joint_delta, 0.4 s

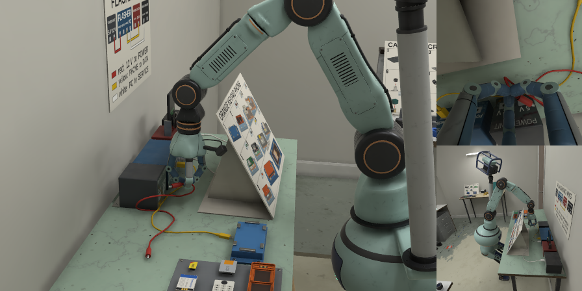R joints 4 13 112 1 42 -50, 423 -30 856, 3 0 -100, 70 72 2, 0, tips 0 -5 132, 8 5 130, -5 3 132. Torso joints 161. Base. Camera 179 1260 1472, 12 -93 -36, -99 -14 2

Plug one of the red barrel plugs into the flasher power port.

R584525485521508657510t500515486i484491484m521488479
